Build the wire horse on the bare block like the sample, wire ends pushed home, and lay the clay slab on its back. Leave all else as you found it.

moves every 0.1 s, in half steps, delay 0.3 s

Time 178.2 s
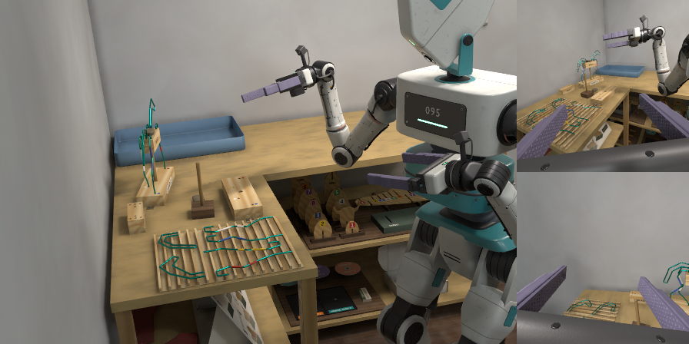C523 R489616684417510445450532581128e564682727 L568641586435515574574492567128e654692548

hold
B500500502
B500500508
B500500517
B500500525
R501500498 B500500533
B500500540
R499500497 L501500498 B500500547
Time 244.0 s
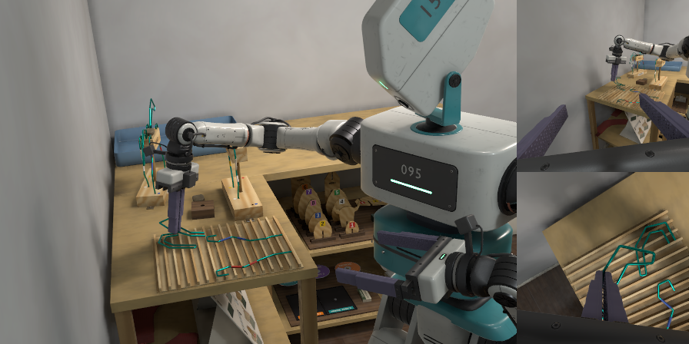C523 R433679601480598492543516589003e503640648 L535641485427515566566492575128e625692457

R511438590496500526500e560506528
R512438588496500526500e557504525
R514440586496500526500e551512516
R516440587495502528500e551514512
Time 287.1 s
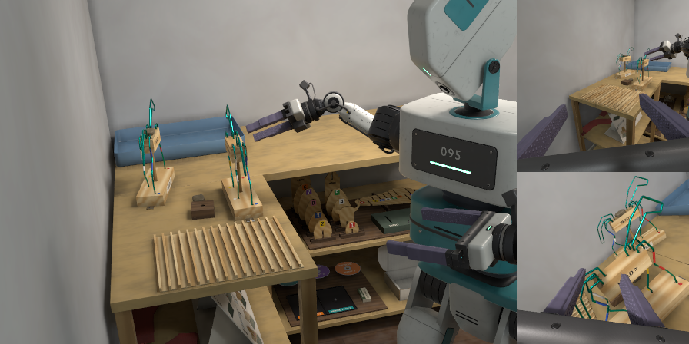C523 R483646689407535508530563571061e606664666 L561641506426515566566492575128e651692478

R415504509498522472500e350464515
R416516507498522472500e368456504
R418530505498522472500
R422540507497522470500
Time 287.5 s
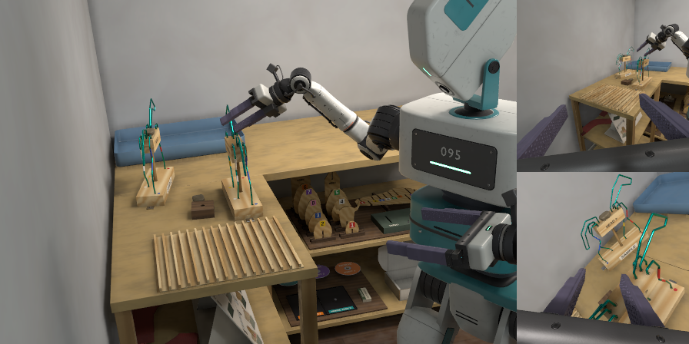C523 R466641693419554523554555563061e574657678 L561641506426515566566492575128e651692479

R429554507497522470500
R436566505498520472500
R443578507498520472500e426450474
R453588510497520472500
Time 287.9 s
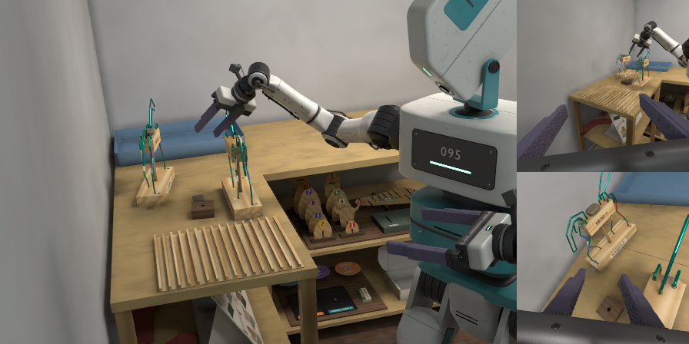C523 R448646694438571534575542551061e549645678 L561641506426515566566492575128e651692478

R465598510497520472500
R482608511498520474500
R496608513499518477500
R508602515498516480500
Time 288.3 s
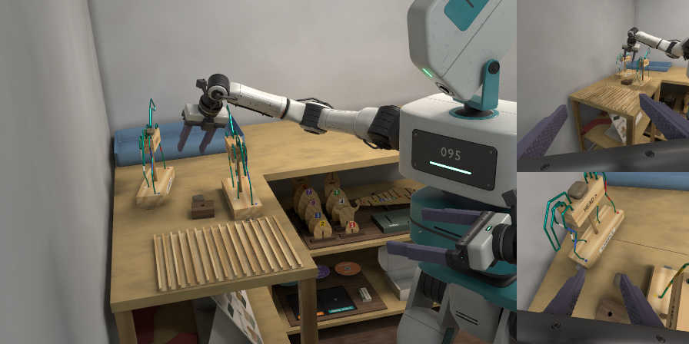C523 R435661696461582541590524537061e532632673 L561641506426515566566492575128e651692478

R514588515499514485500e462468462 Le500498500
R517570514499510489500e469476467
R517556514498510493500e474482469
R516546509497508495500e482492477
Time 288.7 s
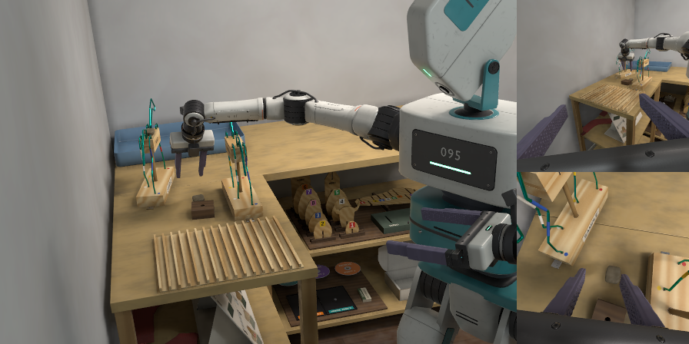C523 R433683698483588544597507523061e520622664 L561641506426515566566492575128e651692478

R510528503499504497500e488496486
R506512502e493500496
Re499502502
hold
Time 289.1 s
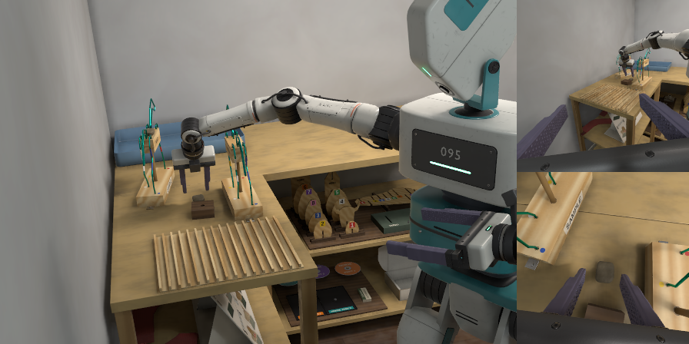C523 R437696701492589545599501516061e514618657 L561641506426515566566492575128e651692478

hold
R501508504503494499500
R501516509504490499500
R500524515506490500500
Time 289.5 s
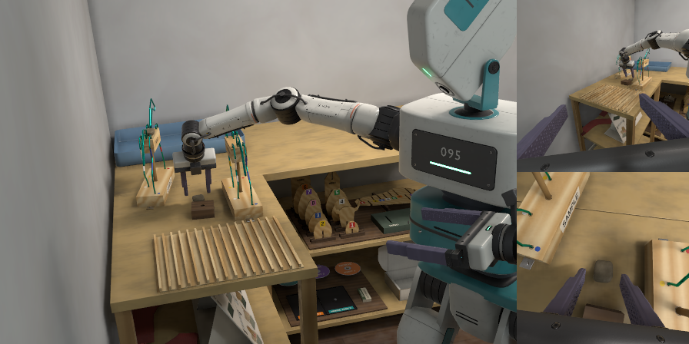C523 R437698701492589545599501515061e514618657 L561641506426515566566492575128e651692478

R497528516504492501500e497502495
R497526516502494501500e487502487
R496522511e487504483
R498512506
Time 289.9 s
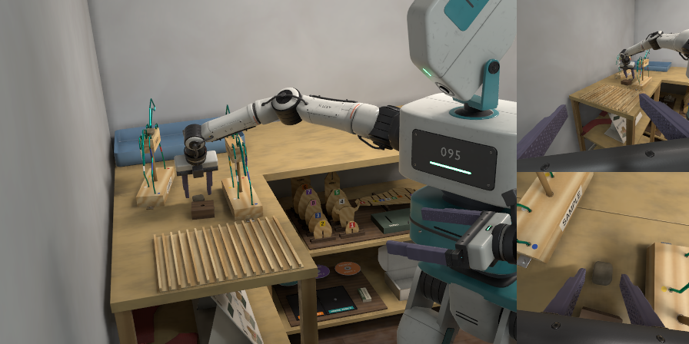C523 R438701703490588547598500521061e515619658 L561641506426515566566492575128e651692478

hold
R500500500
R500500500500500500497
R500500500500500500496
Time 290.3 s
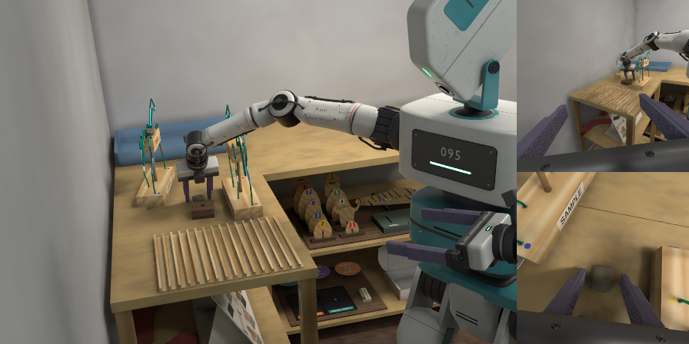C523 R437705705489587548597500524061e512620655 L561641506426515566566492575128e651692478

R500500500
hold
R500500500500500500497
hold
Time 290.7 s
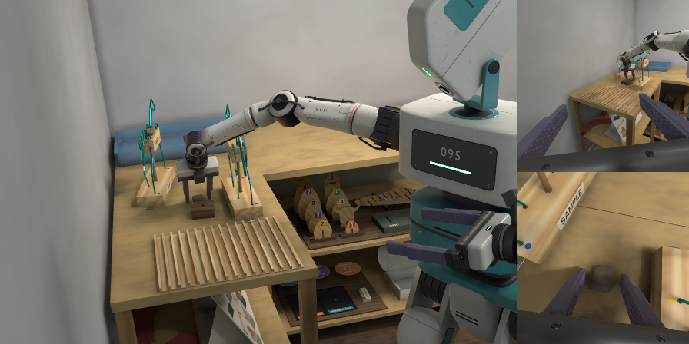C523 R437705705489587547597500524061e512620655 L561641506426515566566492575128e651692478

R500500500500500500497
hold
R500500500500500500497
R500500500
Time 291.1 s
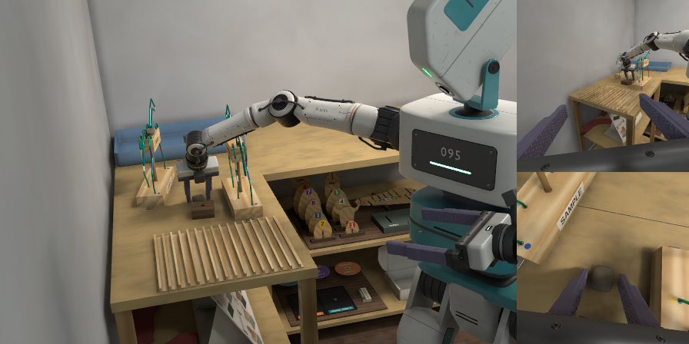C523 R437705705489587547597500524054e512620655 L561641506426515566566492575128e651692478

R500500500500500500497
hold
R500500500500500500497
R500500500
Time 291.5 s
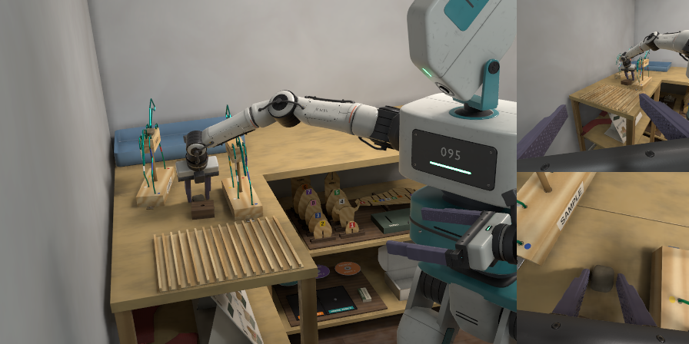C523 R437705705489587547597500523048e512620655 L561641506426515566566492575128e651692478

R500500500500500500497
hold
R500500500500500500497
hold
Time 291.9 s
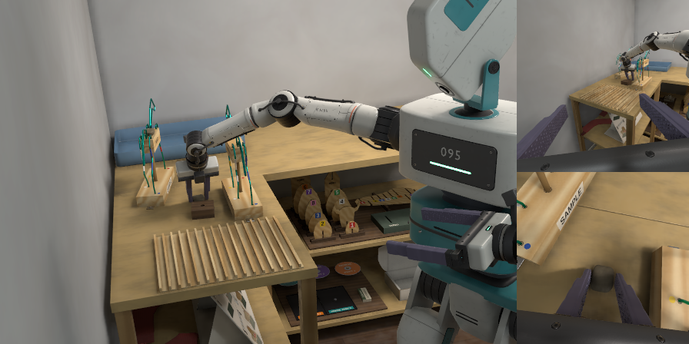C523 R437705705489587547597500523042e512620655 L561641506426515566566492575128e651692478

R500498500
R496484499
R491464495502502501500e496484494
R485442489504502499500e494472486
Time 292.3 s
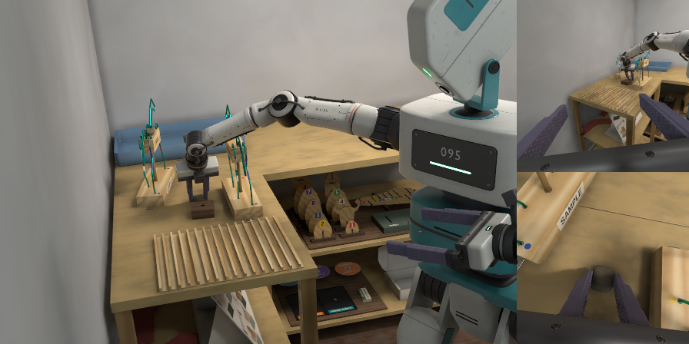C523 R437705705489587547597500524038e512620655 L561641506426515566566492575128e651692478

R482424484504502499500
R492416485504502499500
R506414487505502497500
R516418488505504497500
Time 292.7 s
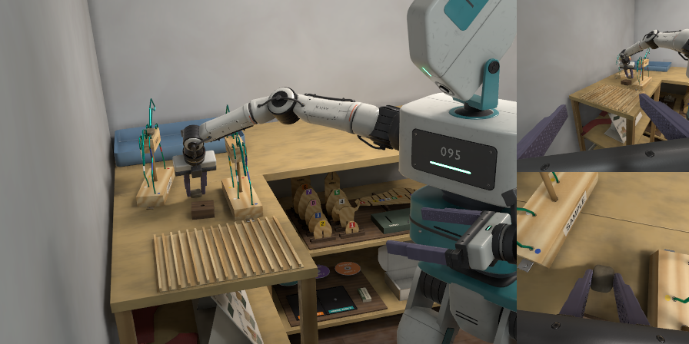C523 R435698704489587549597500523037e512616654 L561641506426515566566492575128e651692478

R521422488e526456519
R526426490503502499500e530452518
R535420490503502499500e534448517
R542414488503502499500e541450522
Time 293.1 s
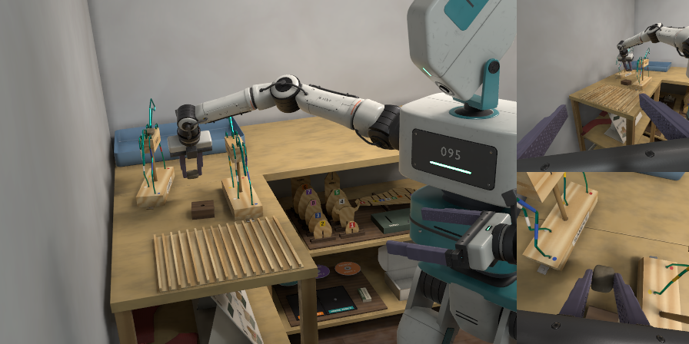C523 R435680701491585552598498521037e514608655 L561641506426515566566492575128e651692478

R548410488e547450523
R553410492501502498500
R557410493
R561414494
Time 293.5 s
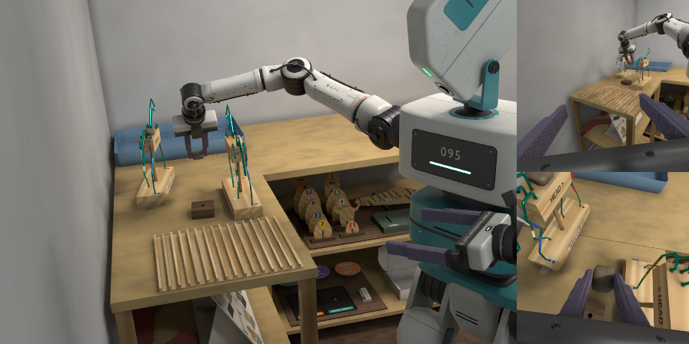C523 R443662699492584554598497520037e523597660 L561641506426515566566492575128e651692478

R568422497
R575434503499500502500
R570474504495500503500
R560518502493500502500
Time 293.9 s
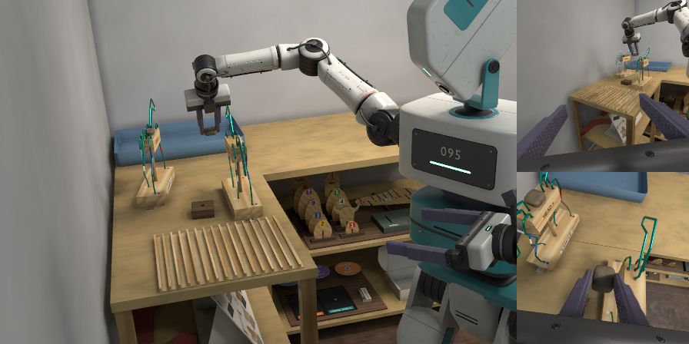C523 R455643697493584554598496519037e535585664 L561641506426515566566492575128e651692479

R539544498494500500500
R518548495494500500500
R506542494
R504534495496500499500
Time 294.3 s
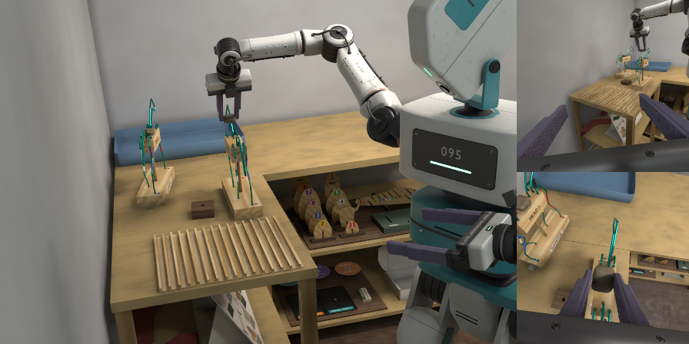C523 R470637698490585552598499520037e551579668 L561641506426515566566492575128e651692478

R501530496
R501528496498502499500
R501518496
hold
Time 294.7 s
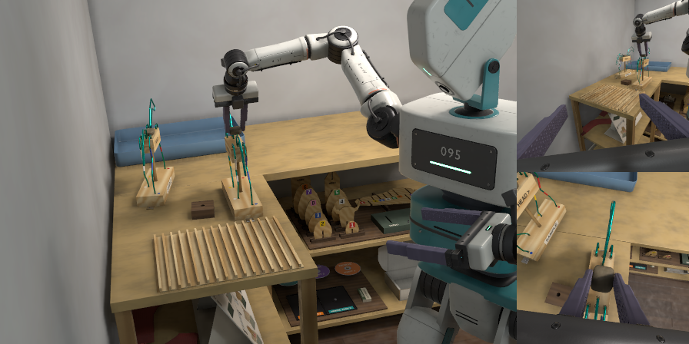C523 R473646697490587549598500520037e554581671 L561641506426515566566492575128e651692478

hold
hold
hold
R496506501
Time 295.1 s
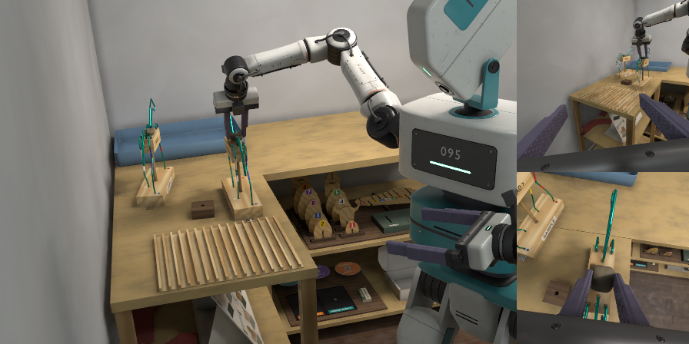C523 R473650696491587548598500519037e553582671 L561641506426515566566492575128e651692478

R493512502
R493516502
R497512501500498500530
R500506500
hold
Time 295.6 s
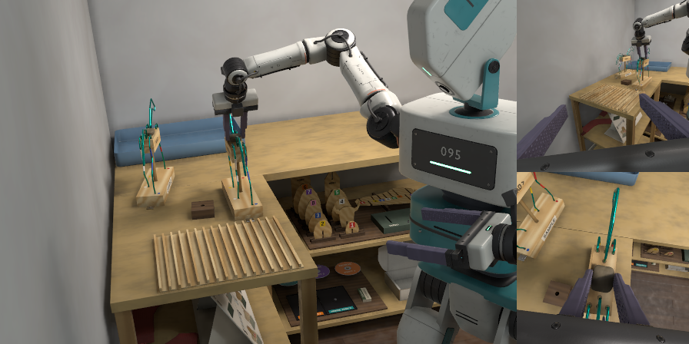C523 R472652696491587548598500519037e553583671 L561641506426515566566492575128e651692478

hold
hold
hold
R501498498
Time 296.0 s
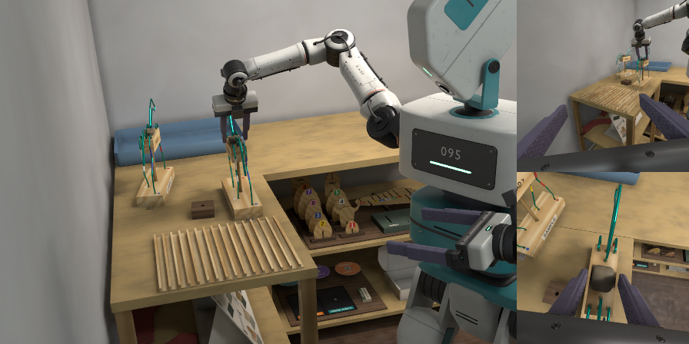C523 R472653696491587548598500520065e552583671 L561641506426515566566492575128e651692478

R502484492
R503468484
R506452475
R512444470
R533444475e530482497
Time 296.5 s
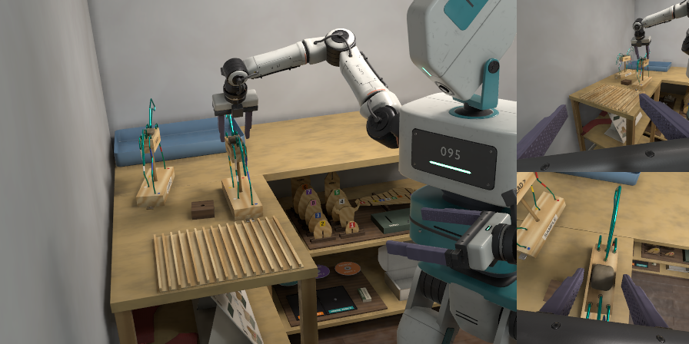C523 R472651695490587548598500520067e553583671 L561641506426515566566492575128e651692479

R554452482e551486504
R566462492e560502515
R564470495e557512518
R551478498498502499500e543518516
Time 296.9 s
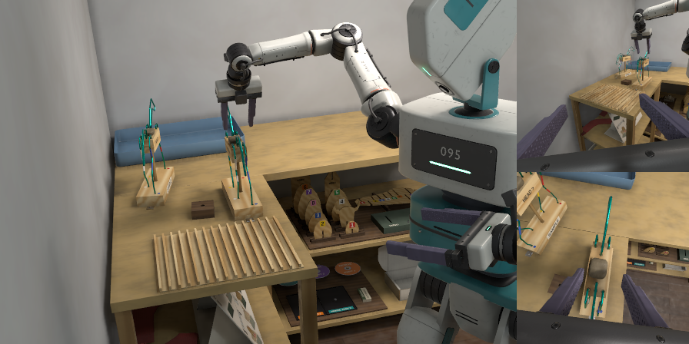C523 R477639690490587548598500520067e556579670 L560641506426515566566492575128e651692479

R538486500e527520515
R519494500e511514510
Re501504504
R500500500
